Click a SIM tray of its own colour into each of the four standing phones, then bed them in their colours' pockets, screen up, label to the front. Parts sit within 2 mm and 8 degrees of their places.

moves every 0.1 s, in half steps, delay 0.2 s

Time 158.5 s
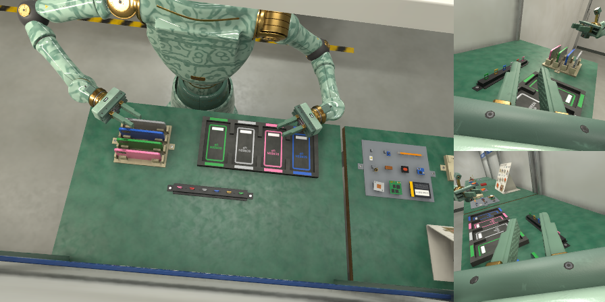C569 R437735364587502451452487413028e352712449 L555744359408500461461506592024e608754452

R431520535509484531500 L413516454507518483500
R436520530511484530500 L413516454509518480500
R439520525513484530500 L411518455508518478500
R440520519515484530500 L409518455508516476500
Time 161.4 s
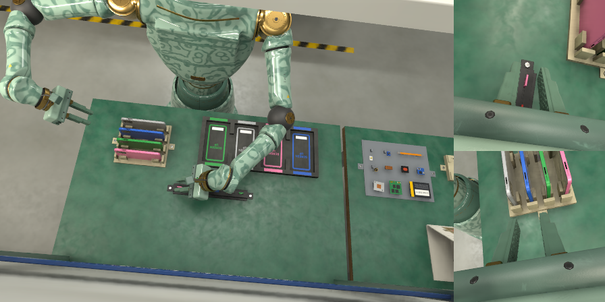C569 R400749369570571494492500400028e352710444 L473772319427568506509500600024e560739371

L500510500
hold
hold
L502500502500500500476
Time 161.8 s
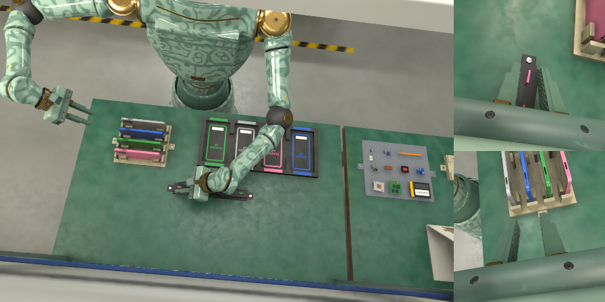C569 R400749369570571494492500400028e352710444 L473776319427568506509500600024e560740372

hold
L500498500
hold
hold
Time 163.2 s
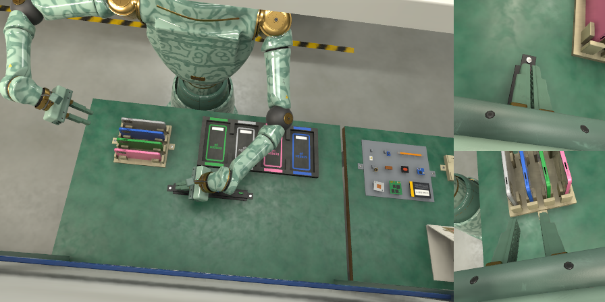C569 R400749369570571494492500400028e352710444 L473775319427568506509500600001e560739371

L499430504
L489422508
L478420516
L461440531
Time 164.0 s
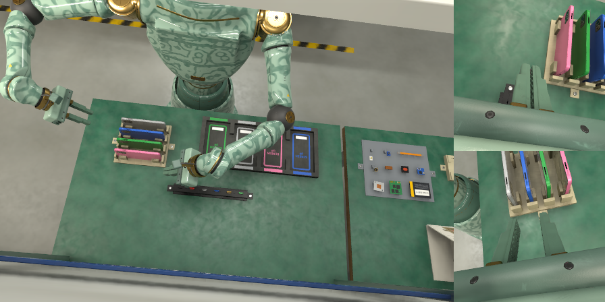C569 R400749369570571494492500400028e352710444 L463751327427568506508500600001e559732368

L419506559e444518506
L425504556500500500500e448512505
L433504548e452506506
L453502535e465504506
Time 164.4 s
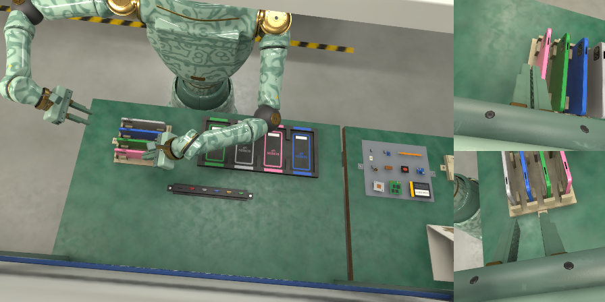C569 R400749369570571494492500400028e352710444 L442752342427568506508500600001e545735368

L474500523500500500500
L490500510
L496500503
hold
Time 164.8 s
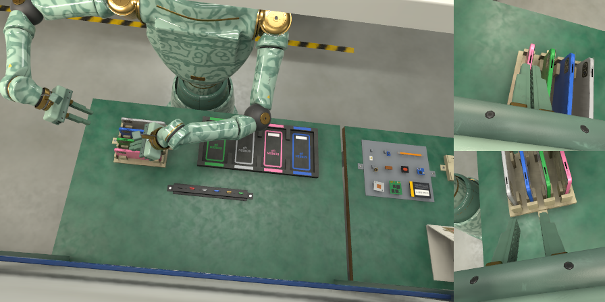C569 R400749369570571494492500400028e352710444 L435753347427568506508500600001e540736369

hold
L488500502
L474500505
L463498507
L457500508
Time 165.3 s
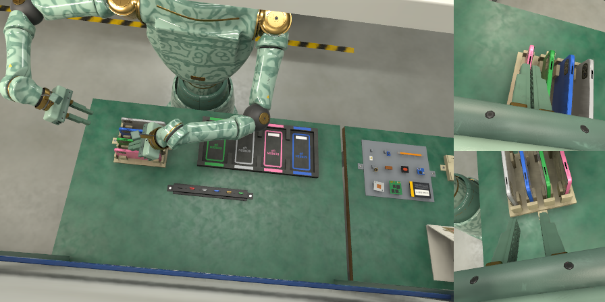C569 R400749369570571494492500400028e352710444 L433753347427568506508500600001e537735370

L465506506500502500500
L476512504
L488514502
L498514502
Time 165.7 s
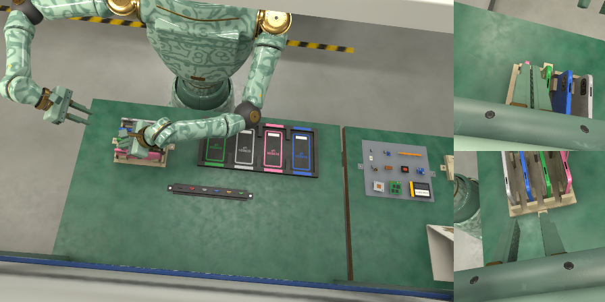C569 R400749369570571494492500400028e352710444 L425754348428569507509500600001e530734371

L502512502
L502508500
L500506500
hold
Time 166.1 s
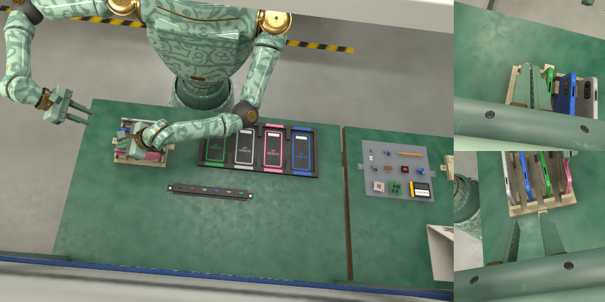C569 R400749369570571494492500400028e352710444 L424757349427568507509500600001e530735371

hold
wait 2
L500504502
L500512502
L500520500
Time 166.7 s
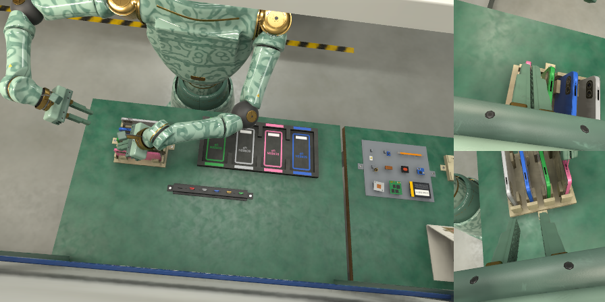C569 R400749369570571494492500400028e352710444 L424758348427569507509500600001e530736372

L500522500
L500518502
L500516500
L500510500
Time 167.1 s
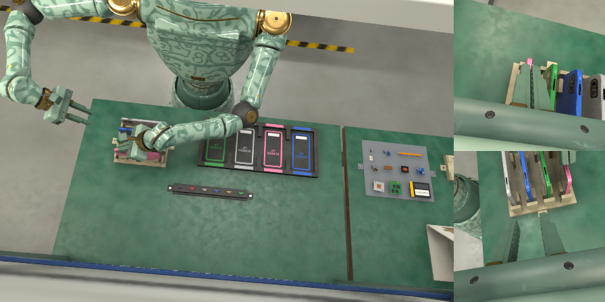C569 R400749369570571494492500400028e352710444 L424762349427568507509500600001e530738373

hold
hold
L498504500502500498511
L498498500
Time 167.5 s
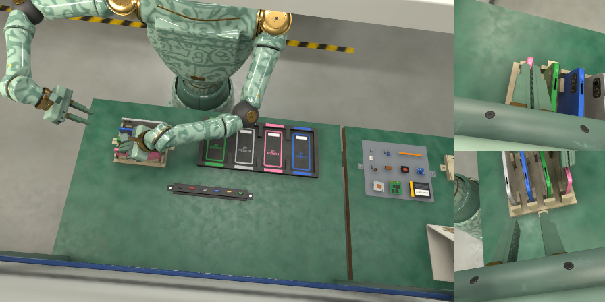C569 R400749369570571494492500400028e352710444 L424762349427568506509500600001e530738373

L500488500
L502482502
L502486502
hold
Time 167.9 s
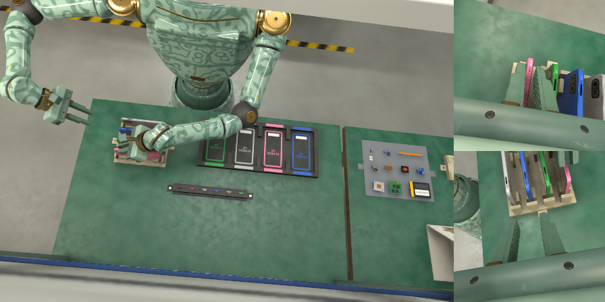C569 R400749369570571494492500400028e352710444 L424761348427569507509499600012e530737372

hold
L500500500500500500488
hold
L500498502
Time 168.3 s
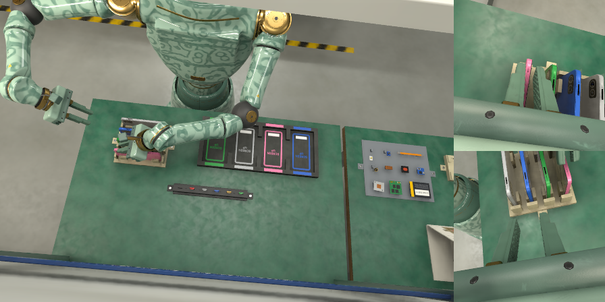C569 R400749369570571494492500400028e352710444 L424760348428569507509499600011e530736372

hold
L502500502
L502506500
L500514500
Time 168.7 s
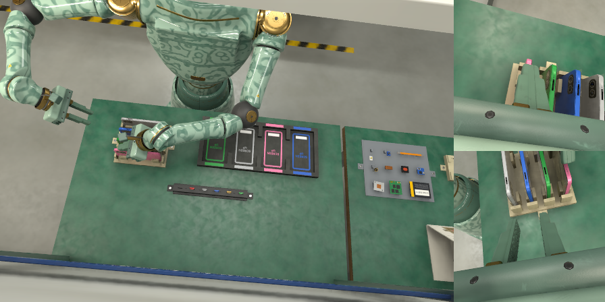C569 R400749369570571494492500400028e352710444 L424760349428569507509499600000e530736372

L500520502
L500522502
L502526500
L502532500
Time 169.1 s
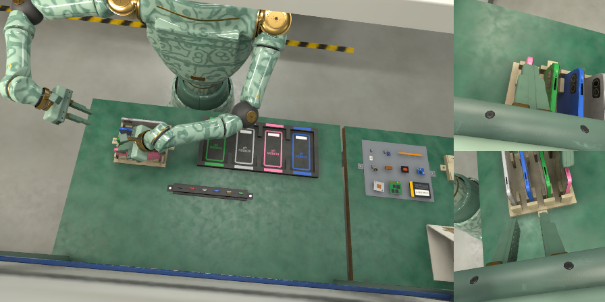C569 R400749369570571494492500400028e352710444 L424762349427568507509500600000e530738373

L502534500501498496500
hold
hold
hold
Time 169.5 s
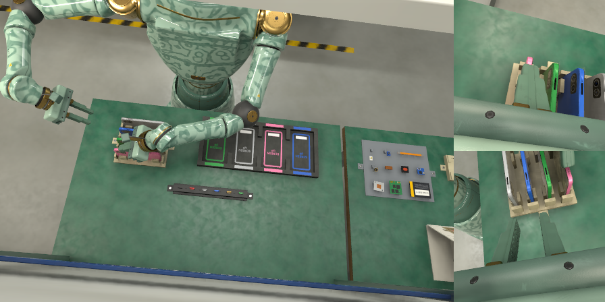C569 R400749369570571494492500400028e352710444 L424762349425566506509501600000e531739373

L500522500
L502506500
L504482497e495488495
L511458496499500496524
L533456492
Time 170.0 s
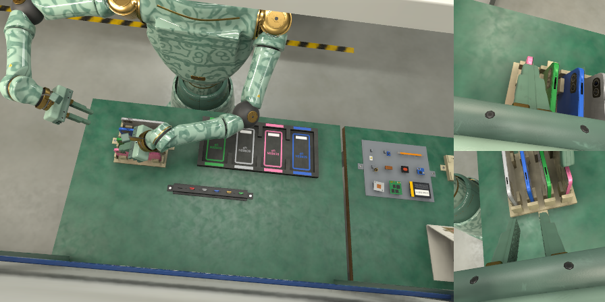C569 R400749369570571494492500400028e352710444 L425762348427568506508500600000e531738372

L558474484500500498500
L579490474
L592496472501500496500
L600500470
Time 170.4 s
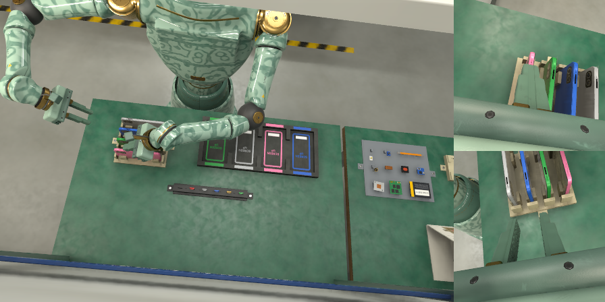C569 R400749369570571494492500400028e352710444 L434755345428569506508500600000e540735369

L602500468500502498500
L600500468500502498500
L600500470499500496500e570498508
L600500470
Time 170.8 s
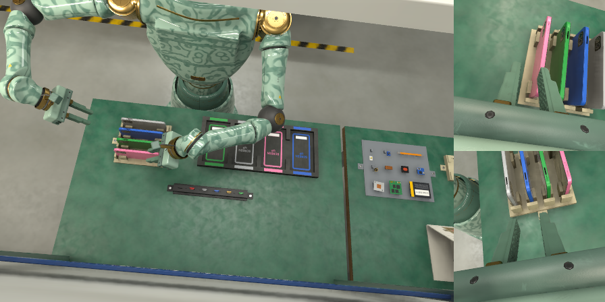C569 R400749369570571494492500400028e352710444 L453755339429570506508500600024e554735368

L600500468499500496500
L600500468
L600500470502502498500
L598504470501502496500
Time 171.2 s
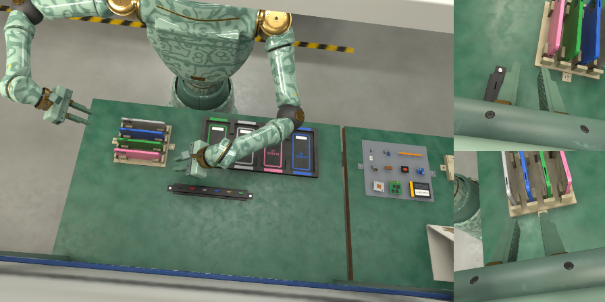C569 R400749369570571494492500400028e352710444 L478755331431572505508501600024e573733371

L598508468499500496500
L598514468
L596520471500500498500
L594528471499500496500
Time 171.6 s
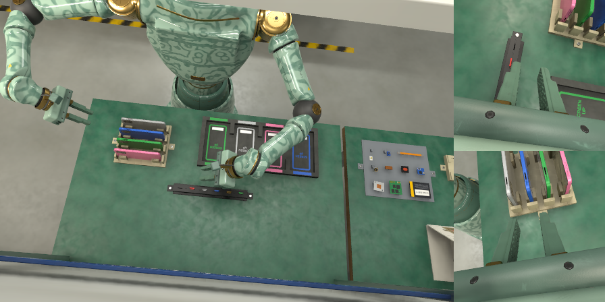C569 R400749369570571494492500400028e352710444 L500756324432573506508500600024e585729375

L590534472
L579532476
L564530481500500498500
L539528489
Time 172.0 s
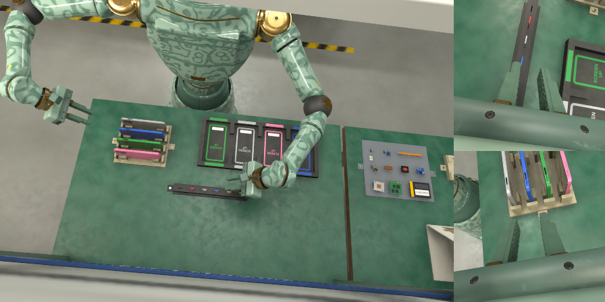C569 R400749369570571494492500400028e352710444 L521763317434575505508500600024e591728378

L515524495
L504514499
L500504500
hold
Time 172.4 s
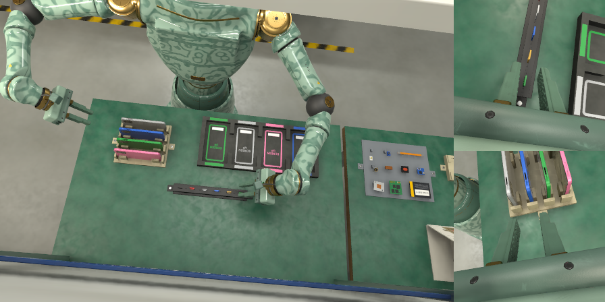C569 R400749369570571494492500400028e352710444 L528768315434575505509500600024e592728379

hold
L500508502
L500518502502500500500
L500526502
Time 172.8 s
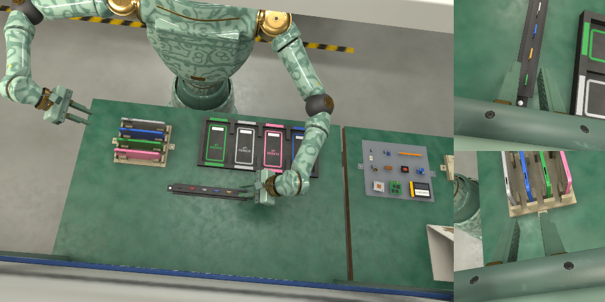C569 R400749369570571494492500400028e352710444 L528769315434575505509500600024e592729379

L500528502e492518503
L500524502
L500518500
L500510500
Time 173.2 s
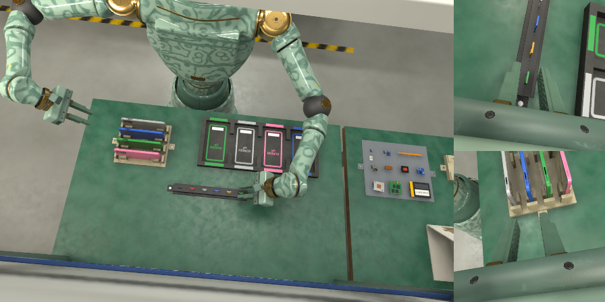C569 R400749369570571494492500400028e352710444 L528775315434575506509499600024e590732379

hold
hold
L500498502500500498476
hold
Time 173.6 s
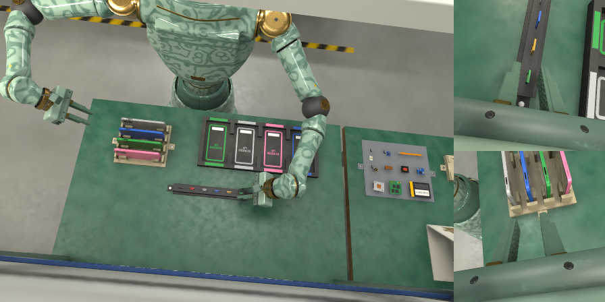C569 R400749369570571494492500400028e352710444 L528777315434575506509499600024e590732379

hold
hold
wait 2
L500486500
L500470500
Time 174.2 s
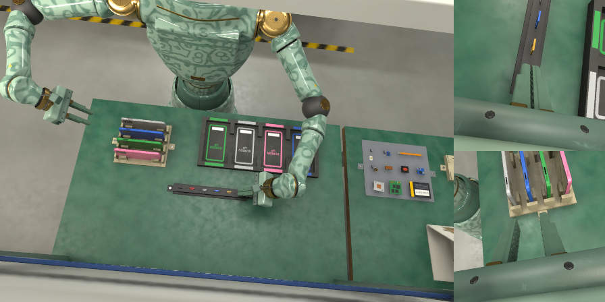C569 R400749369570571494492500400028e352710444 L528777315435576506509499600001e590732379

L500448502
L498430502
L491420506
L477420510
